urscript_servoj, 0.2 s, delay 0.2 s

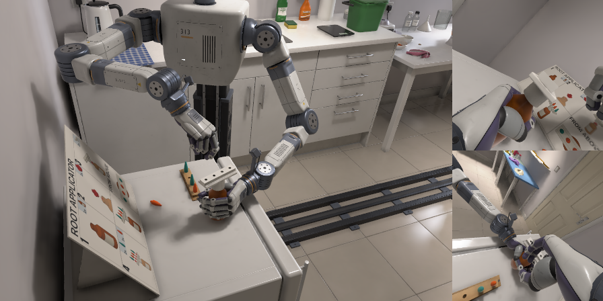R joints 85 18 -87 94 85 -55 0, 504 102 1033, 1 0 -100, 24 97 0, 21, tips 16 31 123, 24 66 125, 6 67 124, -10 40 65, -21 39 59. L joints 7 30 -25 93 131 -14 -15, 574 118 921, 28 -96 -6, -96 -28 -5, 0, tips 16 -35 121, 21 -55 123, 5 -44 120, -12 -49 120, -27 -62 108. Torso joints 744. Base. Camera 1333 311 1638, -81 -14 -57, -19 98 3
servoj([1.4858, 0.3101, -1.5145, 1.6488, 1.4823, -0.9582, 0.0043]) # right
rq_move(199) # right
set_thumb([0.016, 0.031, 0.123]) # right
set_index([0.024, 0.066, 0.125]) # right
set_middle([0.006, 0.067, 0.124]) # right
set_ring([-0.010, 0.040, 0.065]) # right
set_little([-0.021, 0.039, 0.059]) # right
servoj([0.1181, 0.5315, -0.4348, 1.6160, 2.2865, -0.2480, -0.2652]) # left
rq_move(255) # left
set_thumb([0.016, -0.035, 0.121]) # left
set_index([0.021, -0.055, 0.123]) # left
set_middle([0.005, -0.044, 0.120]) # left
set_ring([-0.012, -0.049, 0.120]) # left
set_little([-0.027, -0.062, 0.108]) # left
set_torso([0.744])
set_base([0.000, 0.000, 0.0000])

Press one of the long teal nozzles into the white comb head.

servoj([1.3513, 0.4216, -1.5503, 1.7334, 1.5968, -0.9247, -0.3997]) # right
rq_move(181) # right
set_thumb([0.015, 0.025, 0.124]) # right
set_index([0.024, 0.068, 0.126]) # right
set_middle([0.006, 0.068, 0.126]) # right
set_ring([-0.010, 0.040, 0.066]) # right
set_little([-0.021, 0.039, 0.060]) # right
servoj([0.1164, 0.5239, -0.4335, 1.5991, 2.3131, -0.2578, -0.2931]) # left
set_thumb([0.017, -0.061, 0.111]) # left
set_index([0.020, -0.044, 0.119]) # left
set_middle([0.005, -0.045, 0.120]) # left
set_ring([-0.012, -0.048, 0.120]) # left
set_little([-0.027, -0.061, 0.108]) # left
set_torso([0.746])
set_base([0.000, 0.000, 0.0001])
